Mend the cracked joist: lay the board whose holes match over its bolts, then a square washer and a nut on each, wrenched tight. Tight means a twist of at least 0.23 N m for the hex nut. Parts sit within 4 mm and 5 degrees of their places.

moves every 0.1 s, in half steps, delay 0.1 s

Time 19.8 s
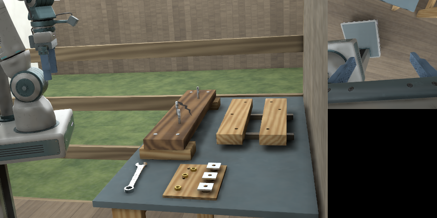C515 R411554566500600500510500401110e348479625

hold
B505500506
B518500521
B535501540
R508502502 B546502553
B547502555
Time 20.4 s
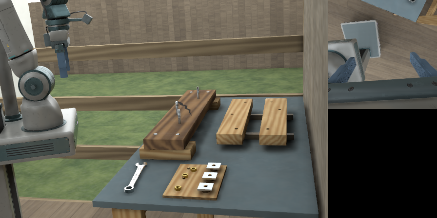C515 R425554572501600500518500402110e355479625

B539502545
B524501527
B510500505
R495498496 B509500482
B518500463
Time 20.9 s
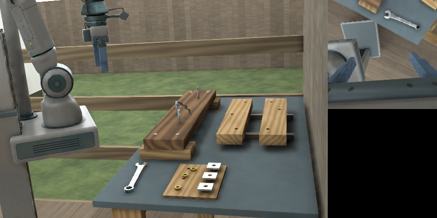C515 R446554582500600500528500404110e373479628

R504500501 B530499447
B538498437
B541498433
B539498436
B534498444
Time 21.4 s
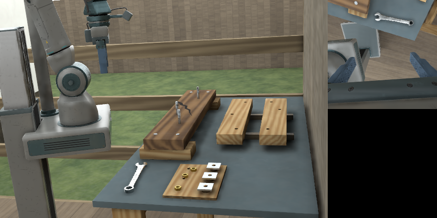C515 R451554573500600500508500400110e386479633

B526499457
B515500476
R498500499
hold
R500500500
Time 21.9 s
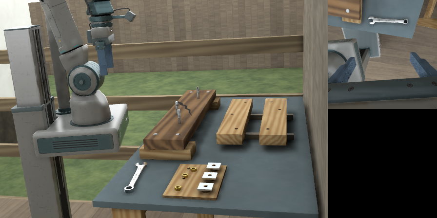C515 R452554568500600500497500400110e397479635

R502500501
hold
hold
R500486500
R504472501
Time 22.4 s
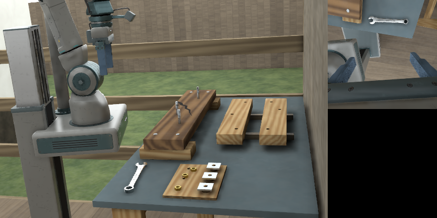C515 R452554569500600500498500400110e397479635

R512474508500504500500
R527488516500510500500
R550510529500518500500
R569528543500524500500
R586540554500530500500
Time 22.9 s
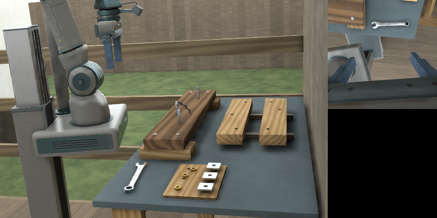C515 R460551573500600500488500401110e399479635

R597544559500536500500
R605548563500538500500
R605548563500538500500
R605548563501536498500
R605546563501536498500
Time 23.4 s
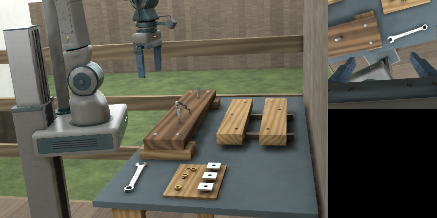C515 R486563589499600499457499410110e415476635

R605546563501538498500
R605548563501538498500
R605548563501536498500
R605546563500536500500
R605546563500538500500
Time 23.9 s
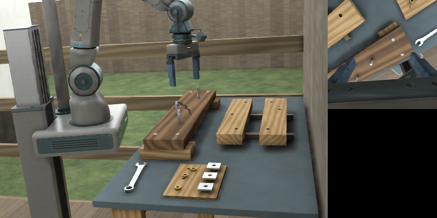C515 R514576606500600500429499430110e439478636

R607546564501538498500
R605546561501536498500
R605548561501536498500
R605548563501538498500e595550540
R605546563501538498500
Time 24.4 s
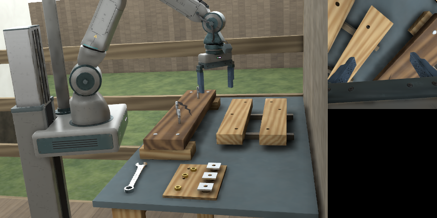C515 R542589623499600500409499458110e465486643

R607546564499536498500
R607548562498536499500
R605548561500538500500
R605546561501538498500
R606546559501536498500
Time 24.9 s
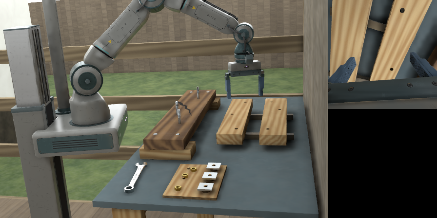C515 R569601640499600500400499492110e489505654

R605546561501536498500
R597542555501534498500
R582534546499528498500
R560524532499520498500
R538516519501512498500
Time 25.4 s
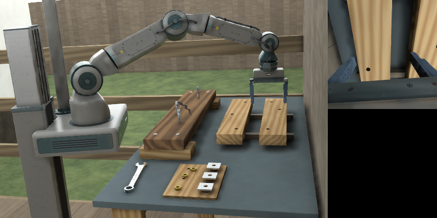C515 R594612655499600500402500521110e507532659

R518504509501506498500
hold
R502498501
hold
hold
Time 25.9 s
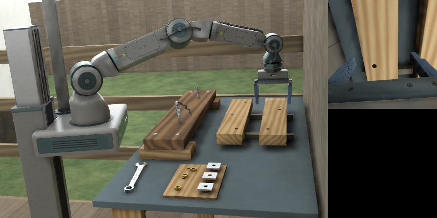C515 R597614657500600500403500525110e510540659

hold
R500506494
R499514487
R498524477500502500500
R498530472
R498534472
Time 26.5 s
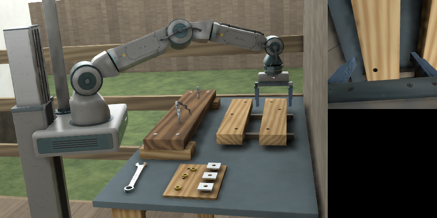C515 R597616654500600500403500526110e511540658

R497536480
R499538489
R499540496
R499534498500502500500
R500524500
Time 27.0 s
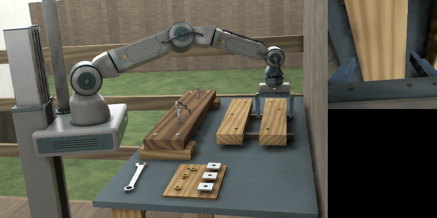C515 R597626650500600500403500526110e512544656

R500510500
R500504500
hold
hold
R500500500500500500460
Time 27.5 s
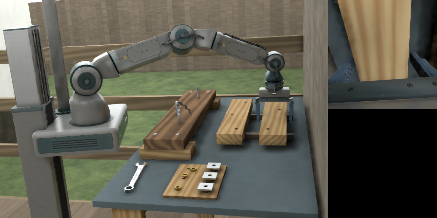C515 R596630650500600500404500527110e512545656

R500498500500500500460
R500498500500500500460
R500498500500500500490
R500498500500500500490
R500498500500500500490
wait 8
R501482498
R498462499500498500500
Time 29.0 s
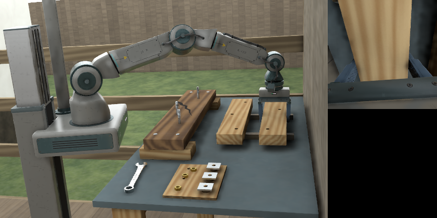C515 R596630650500600500404500527089e512545656

R487430502500490500500
R468406510500480500500
R443402517500464500500
R418408524502448501500
R402416528502438501500
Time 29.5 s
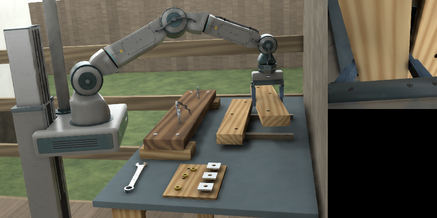C515 R588611652500600500400500506089e506530658

R401422528500438500500
R405440527500442500500
R414458525500444500500
R426478520502440501500
R437490517501436502500
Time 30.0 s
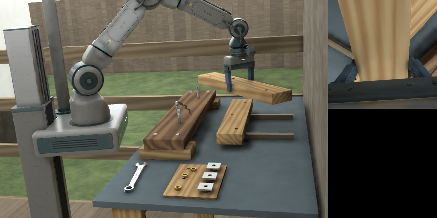C515 R564597659501600500413501450089e485502659

R444496515499434502500
R446496516500434500500
R446494516502432501500
R446494514502432501500
R447496512500434500500
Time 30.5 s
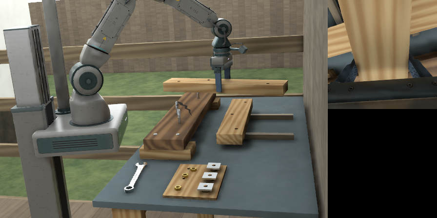C515 R549596663500600500461500408089e475493655

R446496514500434500500
R446494514500432500500
R446494514500432500500
R446494514500434500500
R446496514499434502500
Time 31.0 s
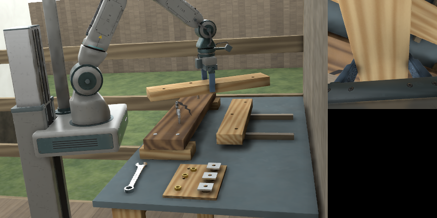C515 R535597667501600500525500403089e466487651

R448496514499432502500
R446496514499432502500
R446496514500434500500
R448498514500434500500
R451500513500438500500
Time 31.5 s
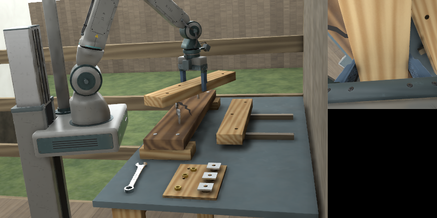C515 R521597670500600500579500439089e457483648

R457500511500448500500
R469498508500462500500
R480498505499476502500
R491498502499490502500
hold
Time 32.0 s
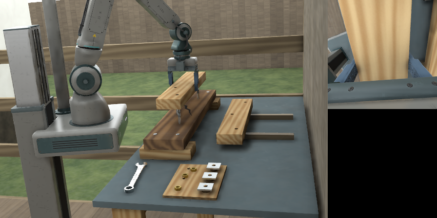C515 R512598673500600500596500473089e452481647

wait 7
R498496499
hold
hold
hold
R500498500
R499502502
R501506502
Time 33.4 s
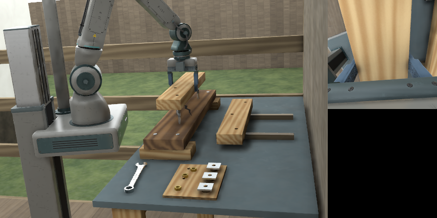C515 R512599673500600500596500473089e452481647

R501506502
R501506502
R499506502
R500506500
R500506500
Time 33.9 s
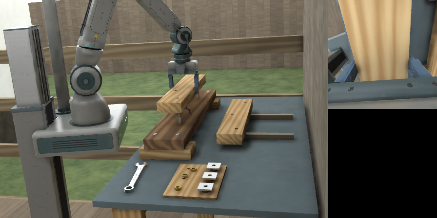C515 R512602674500600500596500473089e455482647

R500508500
R500508500
R498508499
R498506499
R498506499
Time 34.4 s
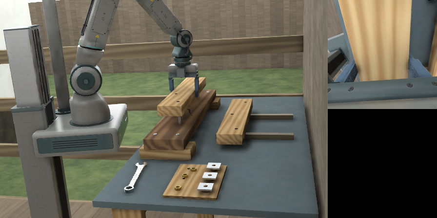C515 R512605674500600500596500473089e457483648

R500506500
R500508500
R500508500
R499506498
R499506498
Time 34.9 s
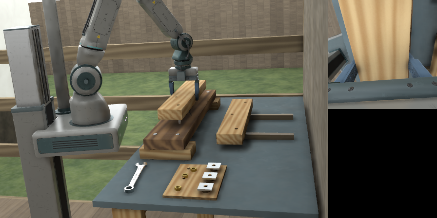C515 R513608674500600500596500473089e459484649

R500506500
R500508500
R500508500
R498506499
R500506500
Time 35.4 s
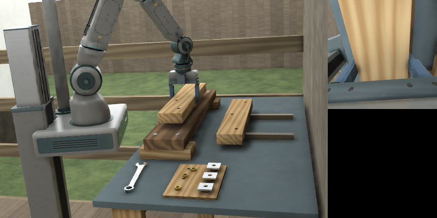C515 R513611673500600500596500473089e462485649

R500506500
R500508500
R498508499
R498506499
R500506500
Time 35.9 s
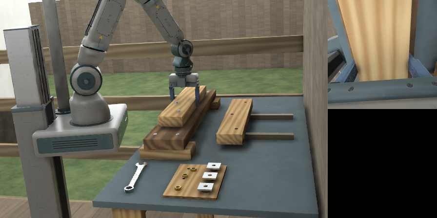C515 R512614673500600500596500473089e464486650

R500506500
R500508500
R498506499
R498506499
R500496500500500500500
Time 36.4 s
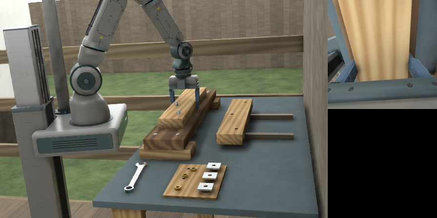C515 R513616674501600500596499473089e465487651

hold
hold
hold
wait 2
R498500499501500502521
hold
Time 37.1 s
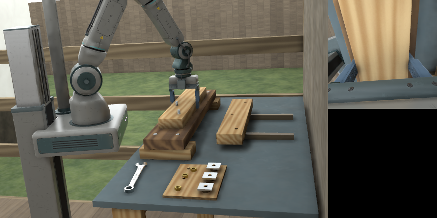C515 R513616674501600500596499473089e465487651

hold
hold
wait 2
R500484500
R501466498
R500444494500502500500
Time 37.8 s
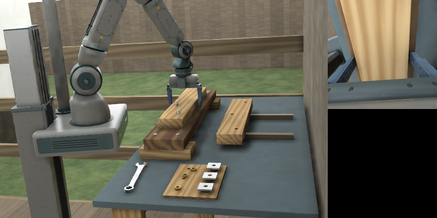C515 R513614674500600500596500473110e465487650

R502432486500506500500
R505440462500514500500
R509462432500526500500
R514484402500538500500
R515494382500546500500
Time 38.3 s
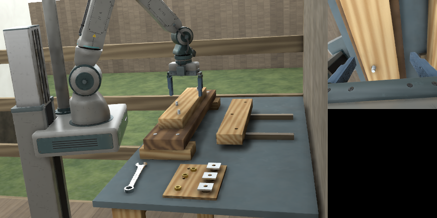C515 R514601663500600500591500460110e454481645

R516498371500548500500
R517498370500550500460
R516498371500550500460
R516500371498550501460
R516504371498550501477
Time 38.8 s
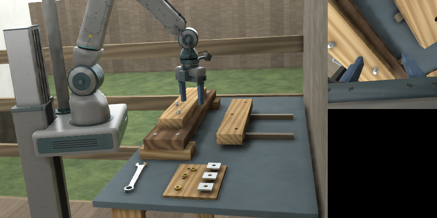C515 R518600629500600501564501423068e454481637

R518512372498550499500
R517524374500548500500
R517536376500546500500
R516546380498546499500
R515552382498546499500
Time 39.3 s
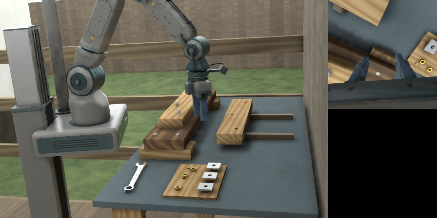C515 R522606595500600501525501403054e464487626

R515554384500546500500
R515556384500544500500
R512550393498540499500
R511542412498534499500
R508530436498526499500
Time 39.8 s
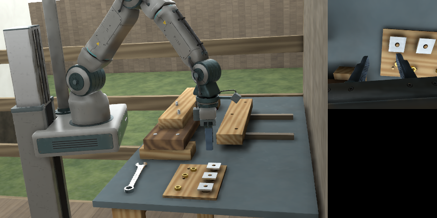C515 R526620565499600500485500401054e479500611

R506520458498516499500
R504508480501508498500
hold
hold
hold
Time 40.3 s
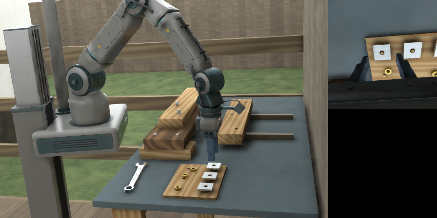C515 R527624557500600501474501403054e482506605

R500500500
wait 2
R500508500
R500518500
R502530501
R502538501
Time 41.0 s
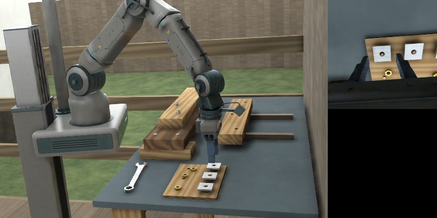C515 R527626557500600501475501403054e483507604

R500534500
R500524500498502499500
R500512500
hold
hold
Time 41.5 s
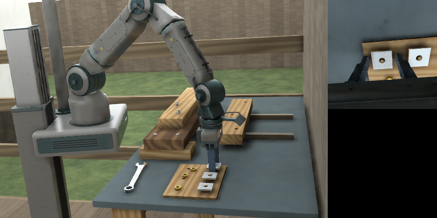C515 R527633557500600500474500403054e486511602

R500500500500500500460
R500500500500500500460
R500500500500500500460
hold
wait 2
R500484500
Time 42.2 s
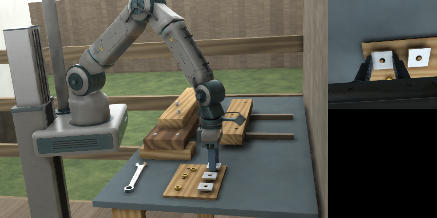C515 R527633557500600500474500403039e486511602

R501468504
R500462521
R500466544
R503470576
R504472603
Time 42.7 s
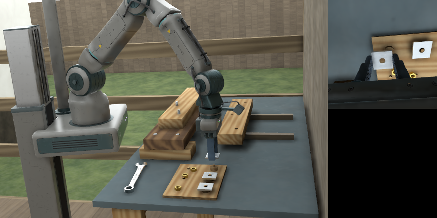C515 R528625564501600500474500403039e483506607

R505474620
R505472626
R505472628501500502500e484466579
R505472628e480470577
R507472629
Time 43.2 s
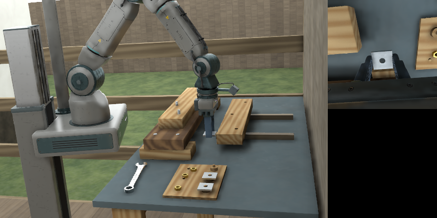C515 R529618596500600500474500403039e479496626

R505472628
R505472628500498500500
R505472628
R505472628
R505472628
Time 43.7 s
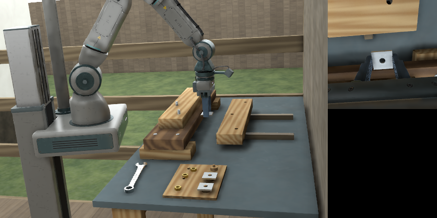C515 R530611631500600500475500403039e471489643

R507472627
R505472626
R505474628
R507478629
R506484631
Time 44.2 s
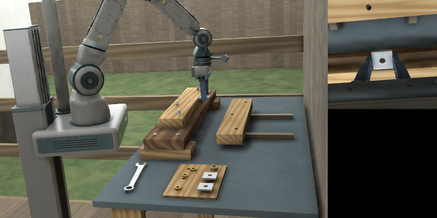C515 R532603665500600500474500403039e465488656

R506488631
R504492630
R505494628
R506498618
R504500601
